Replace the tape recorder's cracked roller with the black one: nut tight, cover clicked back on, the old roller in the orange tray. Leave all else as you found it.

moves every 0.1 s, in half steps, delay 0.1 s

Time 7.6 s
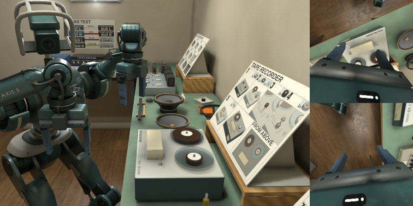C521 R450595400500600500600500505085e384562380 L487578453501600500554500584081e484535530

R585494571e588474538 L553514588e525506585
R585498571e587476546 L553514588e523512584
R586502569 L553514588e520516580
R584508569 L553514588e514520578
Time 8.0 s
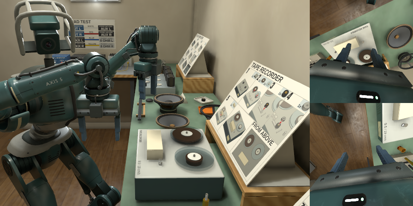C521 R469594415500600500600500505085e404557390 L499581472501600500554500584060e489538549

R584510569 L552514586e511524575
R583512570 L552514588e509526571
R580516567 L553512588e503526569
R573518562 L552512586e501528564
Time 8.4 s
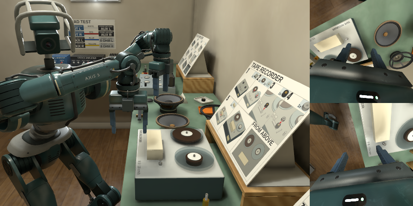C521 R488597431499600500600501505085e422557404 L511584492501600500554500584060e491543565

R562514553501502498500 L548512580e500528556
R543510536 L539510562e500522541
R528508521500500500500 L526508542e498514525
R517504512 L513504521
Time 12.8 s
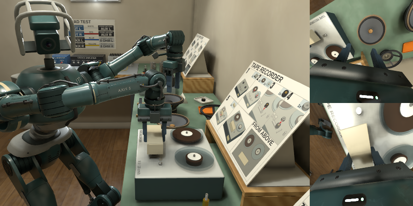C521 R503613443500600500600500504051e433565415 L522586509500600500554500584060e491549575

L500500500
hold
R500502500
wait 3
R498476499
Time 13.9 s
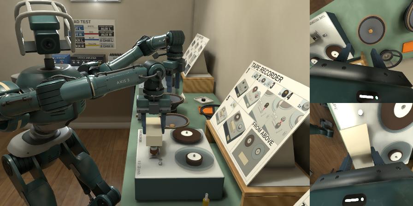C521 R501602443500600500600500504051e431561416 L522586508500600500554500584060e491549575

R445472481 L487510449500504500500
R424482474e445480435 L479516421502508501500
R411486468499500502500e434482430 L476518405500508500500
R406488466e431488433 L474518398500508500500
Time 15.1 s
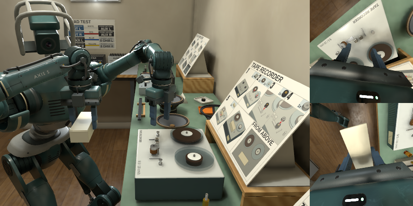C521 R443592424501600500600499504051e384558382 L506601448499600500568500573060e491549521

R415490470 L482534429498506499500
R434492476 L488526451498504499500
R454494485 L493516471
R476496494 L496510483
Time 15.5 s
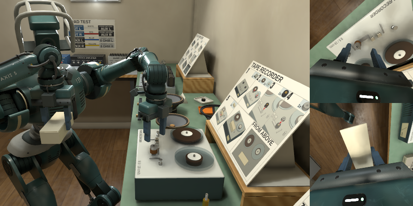C521 R428590419500600500600500504051e370561379 L502607436499600500571500570060e488554510

L498506488
hold
hold
hold
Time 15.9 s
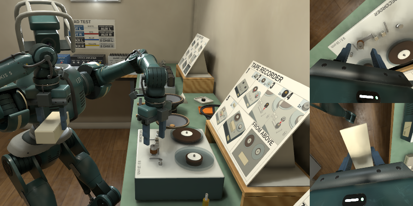C521 R427590419500600500600500504051e370561378 L502608435499600500571500570060e487555509

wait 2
L499514497501502498476
L497526497
L499528497500500500500
L501522498
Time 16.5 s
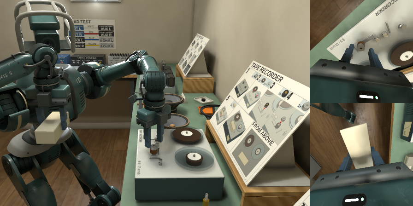C521 R427590419500600500600500504051e370561378 L502612434500600500571500570036e488557508

R500500500 L500514500
hold
hold
L498500499500500500464
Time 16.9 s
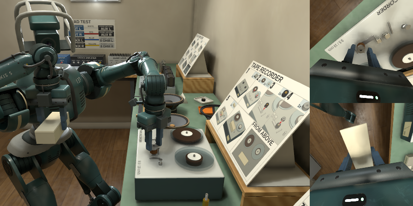C521 R427590419500600500600500504051e370561378 L502614434500600500571500570036e488557508

hold
hold
hold
hold
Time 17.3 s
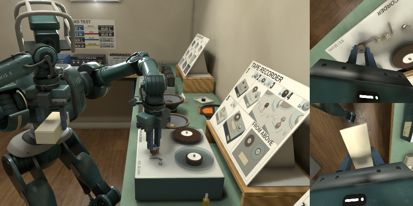C521 R427590419500600500600500504051e370561378 L502614434500600500571500570022e488557508

hold
L502500501500478500500e494490499
L502498501500452500500
L502498501500424500500
L502498501500404500500
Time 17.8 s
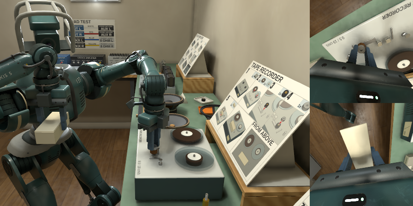C521 R427590419500600500600500504051e370561378 L502614434500600500544500590022e487556508

L502498501501396498500
L502498501501394498500
L502498501500394500500e486482496
L502498501500396500500
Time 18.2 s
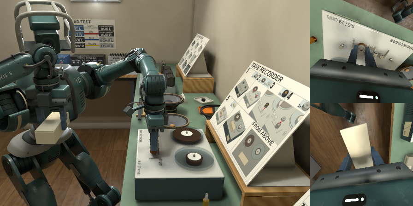C521 R427590419500600500600500504051e370562378 L502614434500600500467500594022e485553507

L502498501503396499500
L501498503502396501500
L501498503500396500500
L501498503500394500500
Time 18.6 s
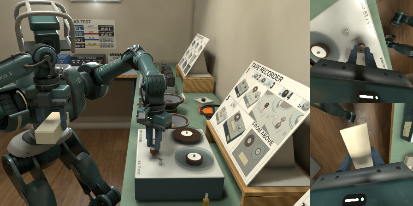C521 R427590419500600500600500504051e370562378 L502614434500600499410500543022e483550507

L501498503502394501500e501500498
L501498503502394501500
R500500500 L501498503502396501500e502502501
L499498502502396501500
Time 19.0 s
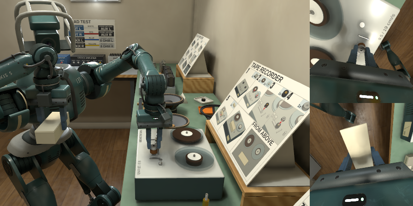C521 R427590419500600500600500504051e370561378 L502614434500600500406500465022e483550507

L499498502502396501500e498500499
L499498502500394500500e502502501
L499498502500394500500
L499498502502396501500e500500500
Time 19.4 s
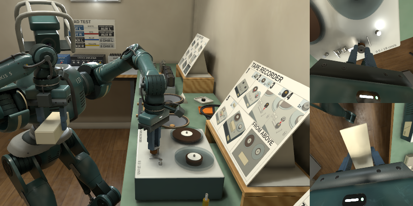C521 R427590419500600500600500504051e370562378 L502614434500600500460500408022e482550507

L499498502502396501500
L499498502502394501500e502502501
L499498502502394501500
L499498502500396500500e503502499
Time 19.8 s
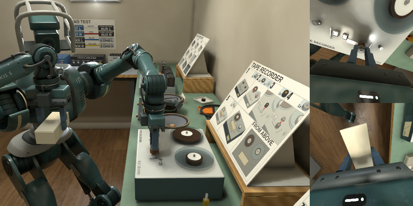C521 R427590419500600500600500504051e370561378 L502614434500600500538500408022e483550507

L500498500502396501500
L500498500502398501500
L500498500500418500500
L500498500500442500500
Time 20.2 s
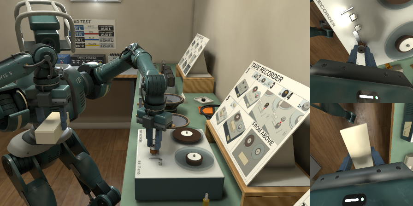C521 R427590419500600500600500504051e370561378 L502614434500600500590500456022e482549506

L500498500500468500500
hold
hold
hold
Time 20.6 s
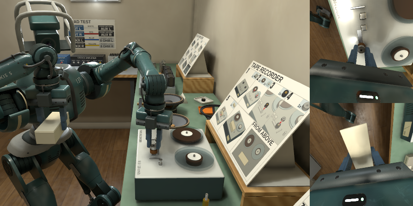C521 R427590419500600500600500504051e370561378 L502614434500600500595500469022e481548506

hold
hold
L500496500
hold
hold
L500496500500500500510
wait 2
L498502499
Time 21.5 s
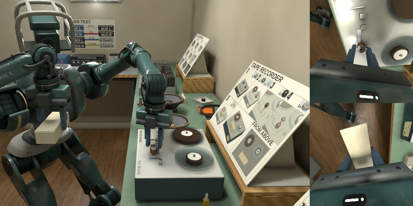C521 R427590419500600500600500504051e370561378 L502613434500600500595500469032e481548506

L498504499500520500500
L500502500500558500500
L499500502500588500500
L500500500500602500500
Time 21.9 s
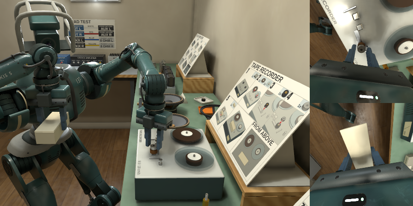C521 R427590419500600500600500504051e370561378 L502613434500600500576500435032e483550507

L500500500500606500500
L500500500500608500500
L499500502500610500500
L502500501500610500500
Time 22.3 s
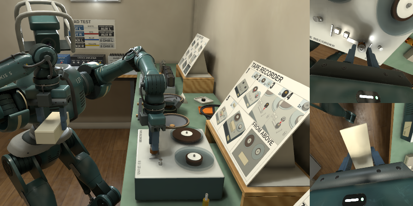C521 R427590419500600500600500504051e370561378 L502613434500600500504500400032e486553508

L502502501500610500500e506508502
L500502500498608499500
L498498499498608499500
L500500500500610500500
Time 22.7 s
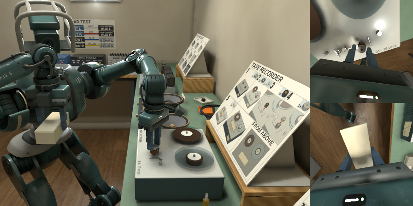C521 R427590419500600500600500504051e370561378 L502613434500600500429500429032e487555508

L500500500500610500500
L500500500500608500500
L500500500500608500500
L500500500500610500500
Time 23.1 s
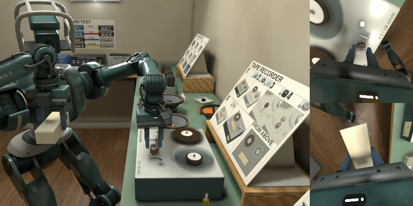C521 R427590419500600500600500504051e370561378 L502613434500600500400500505032e489559509

L500500500500610500500
L500502500500610500500e503506499
L500500500500608500500
L500500500500608500500
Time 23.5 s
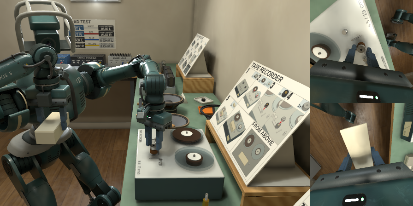C521 R427590419500600500600500504051e370561378 L502613434500600500437500578032e490561509

L502500501500610500500
L502500501500610500500
L500500500500608500500
L498500499500610500500
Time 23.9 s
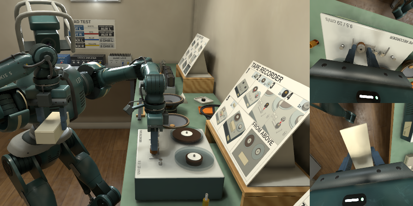C521 R427590419500600500600500504051e370561378 L502613434500600500515500599032e491564509

L498500499500606500500
L500500500500598500500
L500500500500572500500
L500500500500534500500
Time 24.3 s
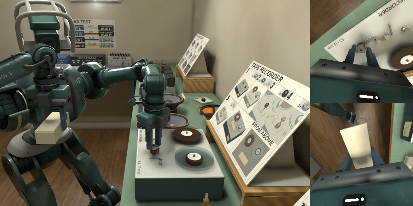C521 R427590419500600500600500504051e370561378 L502613434500600500575500566032e492566509

hold
hold
L500500500500500500468
hold
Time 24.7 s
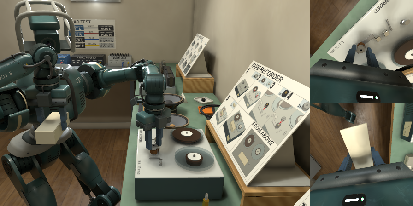C521 R427590419500600500600500504051e370561378 L502613434500600500578500563027e492566509

hold
hold
L502500501502484501500e494490498
L502500501502460501500
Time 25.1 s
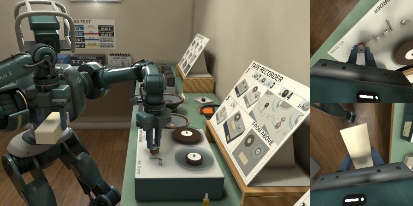C521 R427590419500600500600500504051e370561378 L502613434500600500575500566021e492565508

L502500501501434498500
L502500501501408498500
L502500501500394500500
L502500501500390500500
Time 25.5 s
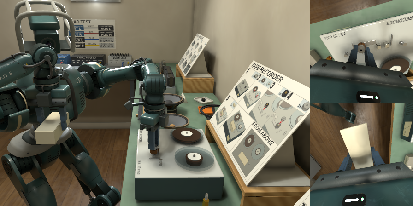C521 R427590419500600500600500504051e370561378 L502613434500600500520500598021e491564509

L502500501501390498500
L502500501501390498500
L501500503500390500500
L501500503500390500500
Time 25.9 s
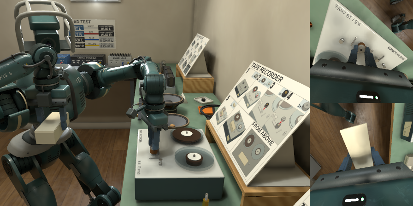C521 R427590419500600500600500504051e370561378 L502613434500600500441500581021e491562509

L501500503502390501500e492484499
L501500503502392501500
L501500503503392499500
L501500503503390499500
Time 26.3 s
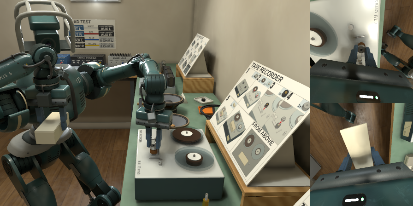C521 R427590419500600500600500504051e370561378 L502613434500600500401500511021e489559508

L500500500500390500500
L500500500500390500500
L500500500500390500500
L500500500500392500500e488480497
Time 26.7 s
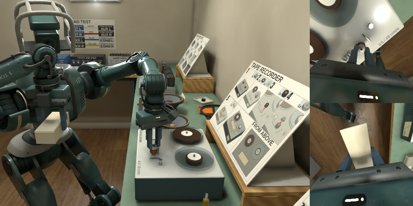C521 R427590419500600500600500504051e370561378 L502613434500600500425500433020e488557508

L502498501500392500500
L502498501500390500500
L502498501502390501500
L502498501502390501500
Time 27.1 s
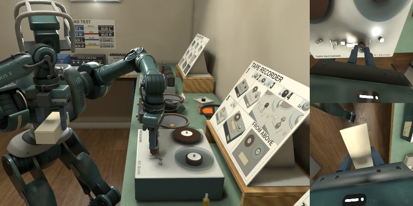C521 R427590419500600500600500504051e370561378 L502613434500600500499500400020e485553508

L502498501501390498500
L502498501501390498500
L501498503502402501500
L501498503502422501500
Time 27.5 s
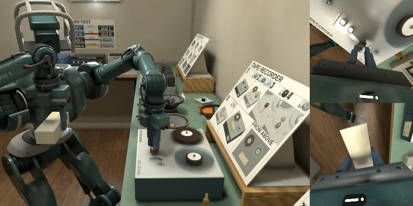C521 R427590419500600500600500504051e370561378 L502613434500600500571500430020e483550507

L501498503502448501500
hold
L501498503501494498500
hold
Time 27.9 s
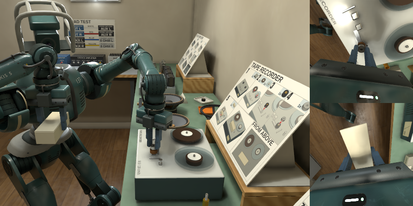C521 R427590419500600500600500504051e370561378 L502613434500600499586499449020e482549507

hold
L501498503502502501500
hold
hold
L501498503500502500512
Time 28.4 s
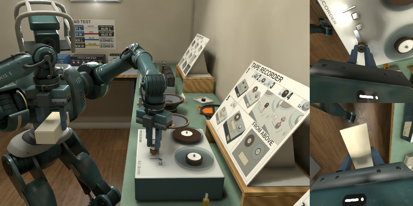C521 R427590419500600500600500504051e370561378 L502613434500600500586500449020e482550506

L501500503
hold
hold
L498500499502516501500
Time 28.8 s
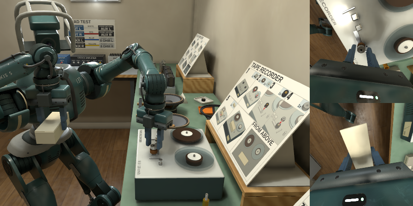C521 R427590419500600500600500504051e370561378 L502613434500600500586500448032e483550507

L498500499500542500500
L500500500500570500500
L500500500500592500500e507508505
L500500500500604500500
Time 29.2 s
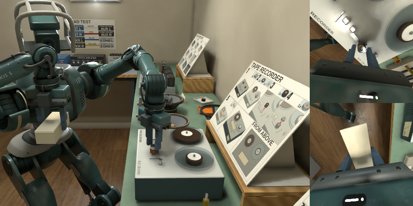C521 R427590419500600500600500504051e370561378 L502613434500600500551500414032e484551507

L500500500500610500500
L502500501500610500500
L500500500498608499500
L498500499500610500500
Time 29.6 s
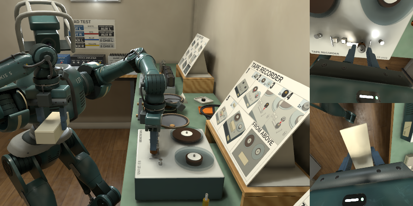C521 R427590419500600500600500504051e370561378 L502613434500600500471500404032e487555508

L500500500500610500500
L500500500500608500500e506508502
L500500500500608500500
L500500500500610500500
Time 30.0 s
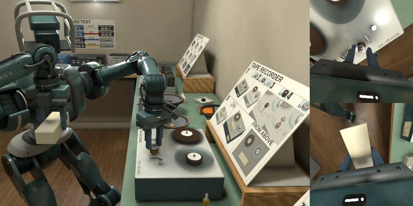C521 R427590419500600500600500504051e370561378 L502613434501600500410501457032e488557508

L502502501499610502500
L500500500500610500500
L500500500500608500500
L499500502500608500500
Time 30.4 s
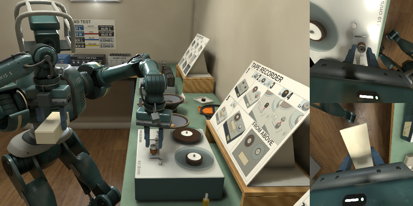C521 R427590419500600500600500504051e370561378 L502613434500600500408500538032e490560508

L500500500500610500500e504506502
L500500500500610500500
L500500500499610502500
L502500501500608500500
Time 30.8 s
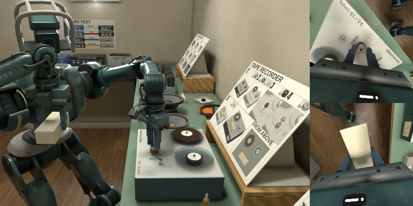C521 R427590419500600500600500504051e370561378 L502613434500600500467500594032e491562509

L500500500500608500500
L498500499500610500500
L500500500500610500500
L500500500500600500500e500502500
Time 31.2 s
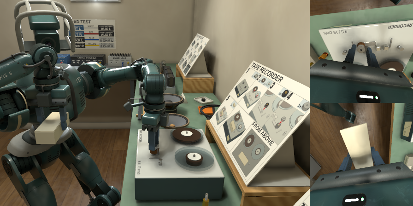C521 R427590419500600500600500504051e370561378 L502613434500600500547500588032e492565509

L500502500500582500500
L500500500500554500500
L500500500500524500500
hold
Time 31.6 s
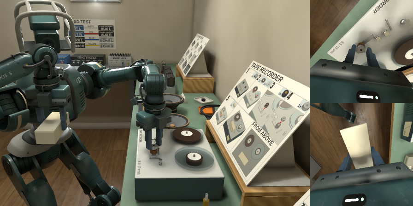C521 R427590419500600500600500504051e370561378 L502613434500600500580500560032e492565509

hold
L500500500500500500468
hold
hold
hold
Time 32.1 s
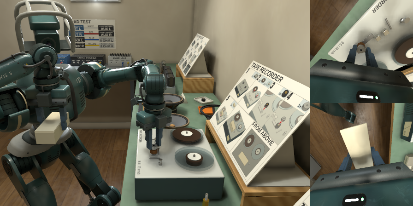C521 R427590419500600500600500504051e370561378 L502613434500600500580500560022e492565509

hold
hold
L502500501500486500500
L502500501500464500500
L502500501500436500500
